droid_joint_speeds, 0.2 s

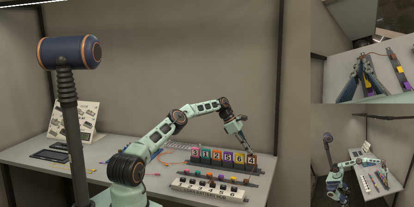R joints -10 75 -50 28 18 74 72, 766 -150 970, 13 -52 -85, -98 -22 -2, 5. Torso joints 359. Base. Camera -668 -750 1644, 74 63 -26, 64 -77 -6

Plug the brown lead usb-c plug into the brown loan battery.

[0.35, 0.15, 0.16, -0.65, 0.14, 0.38, -0.04, 1.00, -0.001, 0.000, 0.000, 0.00]
